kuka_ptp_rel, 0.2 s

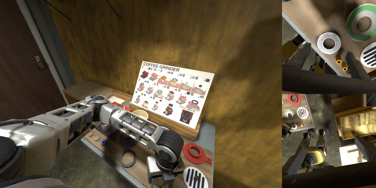R joints 169 49 -127 95 -40 115 -139, 300 -278 542, 0 0 -100, 0 -100 0, 110. L joints 64 29 -91 122 63 -90 131, 295 60 74, 0 0 -100, 62 -79 0, 78. Torso joints 477. Base. Camera 117 45 551, 72 43 -54, 51 -86 0

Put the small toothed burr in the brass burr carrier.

R: PTP_REL {A1 -0.02, A2 -0.05, A3 0.01, A4 -0.03, A5 0.02, A6 -0.01, A7 0.01}
L: PTP_REL {A1 -0.94, A2 -0.02, A3 -0.74, A4 -0.88, A5 -1.31, A6 0.92, A7 -0.46}
